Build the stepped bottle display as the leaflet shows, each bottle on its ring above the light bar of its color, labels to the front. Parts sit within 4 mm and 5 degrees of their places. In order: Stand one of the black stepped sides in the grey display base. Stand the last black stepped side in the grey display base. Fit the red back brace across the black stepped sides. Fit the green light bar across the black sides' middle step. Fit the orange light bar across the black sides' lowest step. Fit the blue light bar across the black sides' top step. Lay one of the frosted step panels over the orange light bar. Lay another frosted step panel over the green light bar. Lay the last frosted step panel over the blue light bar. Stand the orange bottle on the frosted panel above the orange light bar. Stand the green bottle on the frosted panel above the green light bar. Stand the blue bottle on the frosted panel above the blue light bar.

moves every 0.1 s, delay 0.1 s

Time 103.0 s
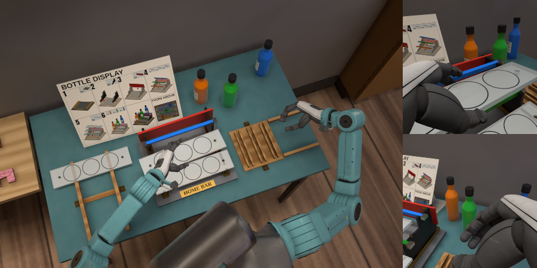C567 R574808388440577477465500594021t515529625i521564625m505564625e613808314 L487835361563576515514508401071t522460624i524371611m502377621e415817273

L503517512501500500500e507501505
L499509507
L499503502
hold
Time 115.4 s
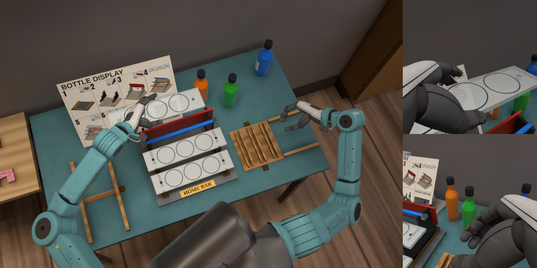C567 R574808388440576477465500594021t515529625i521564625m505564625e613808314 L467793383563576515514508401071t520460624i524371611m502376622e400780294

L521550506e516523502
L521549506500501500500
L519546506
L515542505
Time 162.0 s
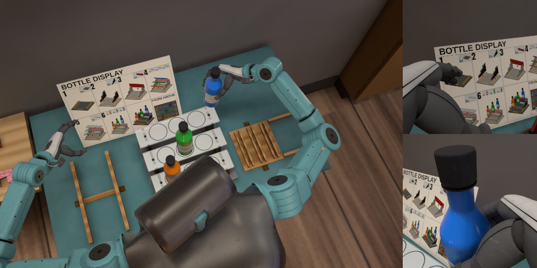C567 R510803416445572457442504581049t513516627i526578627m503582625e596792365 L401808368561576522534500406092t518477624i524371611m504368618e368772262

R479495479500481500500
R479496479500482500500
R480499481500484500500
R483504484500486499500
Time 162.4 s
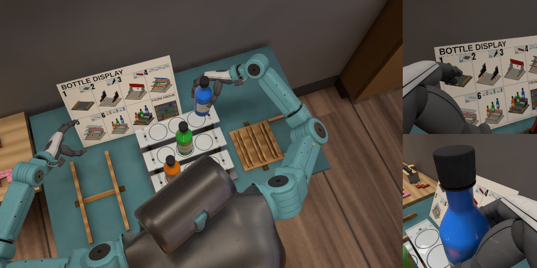C567 R500802406460572443421505561049t513516627i526578627m503582625e585793371 L401808368561576522534500406092t518477624i524371611m504368618e368772262

R489510490500491499500
R496513496500496500500
R500510499
hold
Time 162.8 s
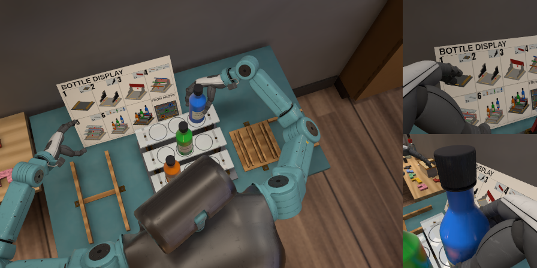C567 R498807403466572439416505553049t513516627i526578627m503582625e582795371 L401808368561576522534500406092t518477624i524371611m504368618e368772262

hold
hold
R500498500
R499498500500501499500
R498498500501502498500
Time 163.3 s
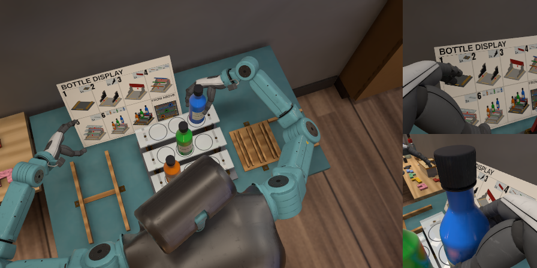C567 R498807403466572439416506554049t513516627i526578627m503582625e582795371 L401808368561576522534500406092t518477624i524371611m504368618e368772262

R497498499501502498500
R498499500
R500502500
R500504500
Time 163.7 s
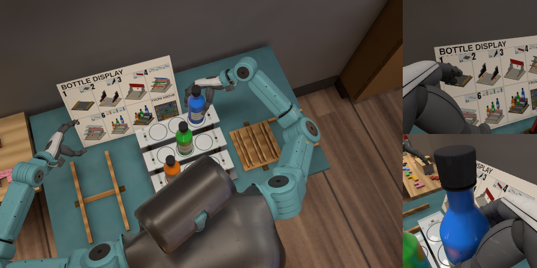C567 R497808403466573441417507555049t513516627i526578627m503582625e582795371 L401808368561576522534500406092t518477624i524371611m504368618e368772262

R501504500
R500504500
R500504500
R500504500
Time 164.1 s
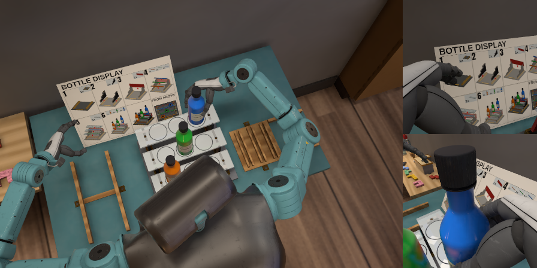C567 R497810403466573441417507555049t513516627i526578627m503582625e582796371 L401808368561576522534500406092t518477624i524371611m504368618e368772262

R501502500
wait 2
Rt502525496i498488498m501487497
R500501500t501512499i499494499m500494499
Rt499500500i500501500m500500501
Rt500499500m500501500
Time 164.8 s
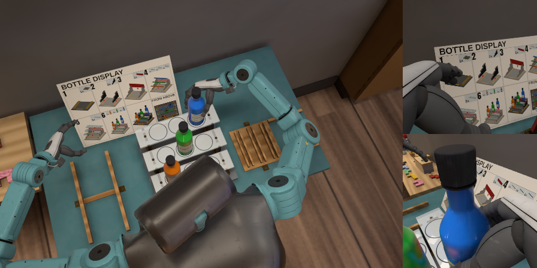C567 R497811403466573441417507555050t513515627i526578627m503583625e582797370 L401808368561576522534500406092t518477624i524371611m504368618e368772262

Rt499499501i500502500m500502500
Rt500499501i500502500
R500500500t500498501i500503500m500503500
R502495504t501486498i498509499m500513500
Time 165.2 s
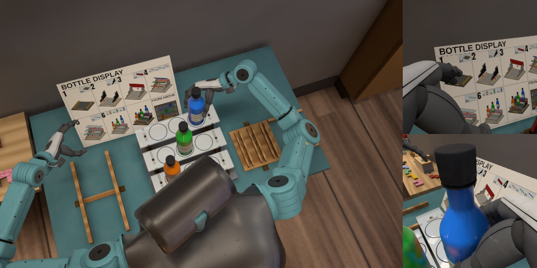C567 R497811403466573441417507555057t513511628i526581627m503585626e582797370 L401808368561576522534500406092t518477624i524371611m504368618e368772262

R505490508t502478496i497512499m501514500
R509483513t502479496i496514499m501509500
R511479516t501488497i497509499m501502499
R512476518t500497499
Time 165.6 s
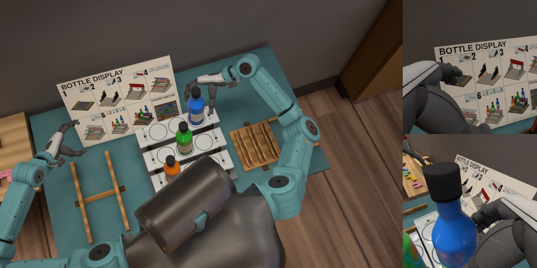C567 R500805408466573441417507556091t515490624i522596626m504597626e582793373 L401808368561576522534500406092t518477624i524371611m504368618e368772262

R514475518t500501501i499501500m500499500
R519472518501502500500t500503501
R526470517501503501500t500504501i500499500
R534472515502503501500t500504500i500499500
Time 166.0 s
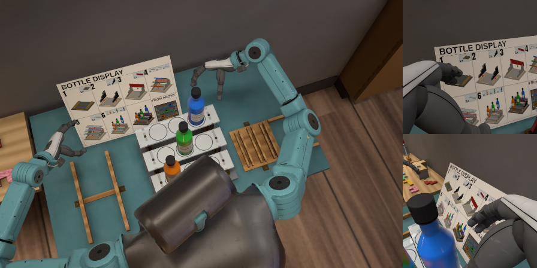C567 R506795415465573442418506557090t515492624i521597626m504597625e581788376 L400808368561576522534500406092t518477624i524371611m504368618e368772262

R538476514502504501500t500504500
R538484514502504502500t500503500e519487495
R534491512502504502500t500502500
R526497509502503501500
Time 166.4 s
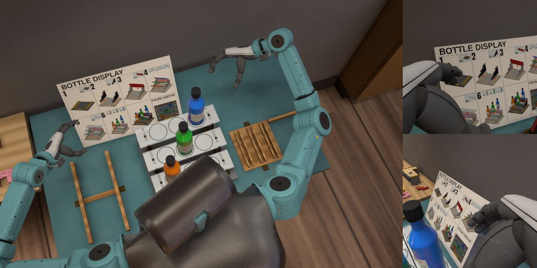C567 R522786421460574446421502562085t515496625i521596625m504597625e588782375 L401808368561576522534500406092t518477624i524371611m504368618e368772262

R518500506501502501500
R509501504
R503500502
hold
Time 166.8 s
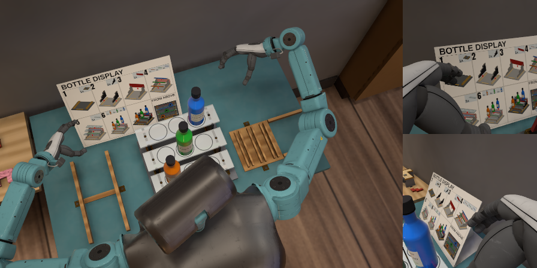C567 R528786424457574448423500564084t515497625i521596625m504597625e591780374 L401808368561576522534500406092t518477624i524371611m504368618e368772262

hold
L507499501500501500500t498524501i498524512m500526507
L515498503500503500500t498526501i497531514m500536507
L525497505500506499500i498529512
L534496506500507499500t499510499
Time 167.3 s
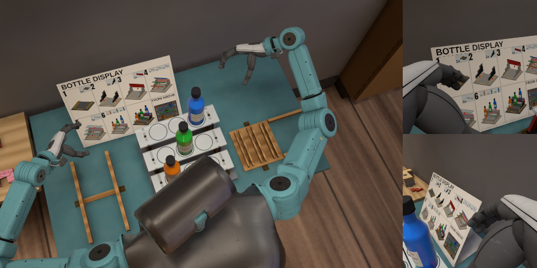C567 R528786424458574448423500564084t515497625i521596625m504597625e591780374 L405808368562576520531500405087t516497625i522395623m504396625e368774265

L542495507500508499500
L547496508500510498500
L550498509500511498500
L550499509500510498500
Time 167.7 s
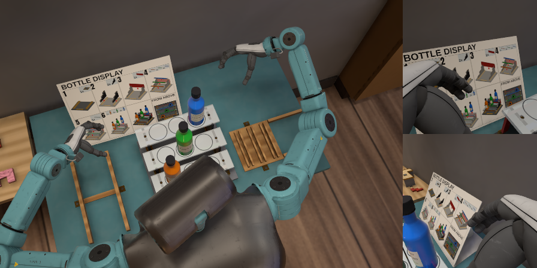C567 R528786424458574448423500564084t515497625i521596625m504597625e591780374 L420806371565575513521499402084t515503624i521404626m504404625e369778273

L550500508500510498500
L549501508501510498500e512512533
L547503509501510499500
L545505508500509499500
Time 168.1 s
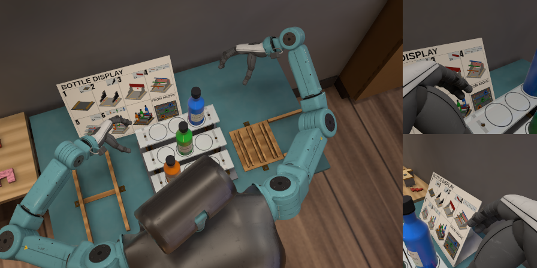C567 R528786424458574448423500564084t515497625i521596625m504597625e591780374 L444806375568573502504499400084t515503624i521404626m504404625e375785290

L543506507500509498500
L541506507500508498500
L538506507500508499500
L534507506500507499500
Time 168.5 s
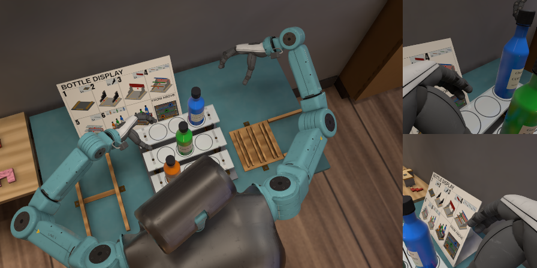C567 R528786424458574448423500564084t515497625i521596625m504597625e591780374 L460808378570572494492499400084t515503624i521404626m504404625e381790300

L527506505501505499500
L519504503501504499500
L509502501
hold
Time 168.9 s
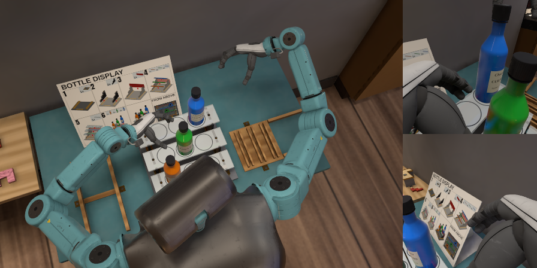C567 R528786424458574448423500564084t515497625i521596625m504597625e591780374 L472811380570571488483500401084t515503624i521404626m504404625e387793308

L500500500
hold
hold
L504504500
L509508499
